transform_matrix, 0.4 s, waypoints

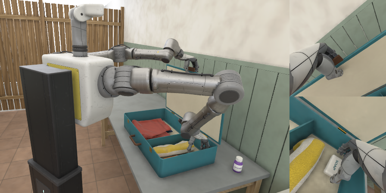R 485 -446 62, -7 9 -99, 83 -55 -11, 87, tips 10 -1 134, 25 103 135, 7 103 136, -11 103 132. L 681 -301 473, 25 -16 -95, -79 53 -30, 26, tips 15 -29 134, 25 -72 135, 7 -72 135, -11 -72 132. Base. Camera -488 -707 685, 80 52 -30, 56 -83 5
right matrix: 0.559 0.826 -0.071 0.485 0.828 -0.553 0.093 -0.446 0.038 -0.111 -0.993 0.062; gripper: 0.087; thumb: 0.010 -0.001 0.134; index: 0.025 0.103 0.135; middle: 0.007 0.103 0.136; ring: -0.011 0.103 0.132
left matrix: -0.554 -0.793 0.252 0.681 -0.832 0.530 -0.161 -0.301 -0.006 -0.299 -0.954 0.473; gripper: 0.026; thumb: 0.015 -0.029 0.134; index: 0.025 -0.072 0.135; middle: 0.007 -0.072 0.135; ring: -0.011 -0.072 0.132
base: 0.000 0.000 0.000

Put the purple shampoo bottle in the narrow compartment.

right matrix: 0.555 0.828 -0.073 0.476 0.831 -0.549 0.089 -0.443 0.034 -0.110 -0.993 0.131; thumb: 0.011 0.001 0.134; index: 0.024 0.101 0.135; middle: 0.006 0.101 0.136; ring: -0.011 0.102 0.132
left thumb: 0.015 -0.030 0.134; index: 0.025 -0.072 0.136
